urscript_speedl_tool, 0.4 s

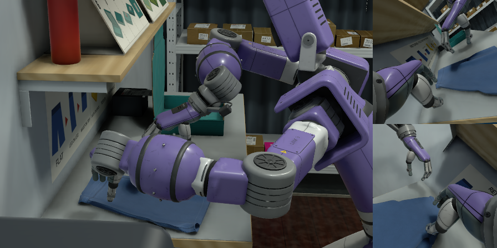R -48 528 1292, -19 98 4, -97 -19 -16, 54, tips 15 12 124, 21 81 126, 4 82 125, -12 82 122. L -168 547 1153, -14 93 33, 20 36 -91, 44, tips 15 -18 124, 21 -76 125, 4 -77 126, -12 -77 122. Base. Camera 655, 0 33 94, 100 -1 0

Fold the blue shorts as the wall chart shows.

speedl(in_tool([0.083, -0.021, 0.000, 0.13, 0.10, -0.43]), a=5) # right
rq_move(134) # right
set_thumb([0.001, 0.018, 0.000]) # right
set_index([0.000, -0.010, 0.000]) # right
set_middle([0.000, -0.005, 0.000]) # right
set_ring([0.000, -0.005, 0.000]) # right
speedl(in_tool([-0.025, -0.057, 0.040, -0.14, 0.00, 0.14]), a=5) # left
rq_move(154) # left
set_thumb([0.000, -0.013, -0.002]) # left
set_index([0.000, 0.009, -0.002]) # left
set_middle([0.000, 0.007, -0.002]) # left
set_ring([0.000, 0.003, 0.000]) # left
set_base([0.000, 0.000, 0.000])
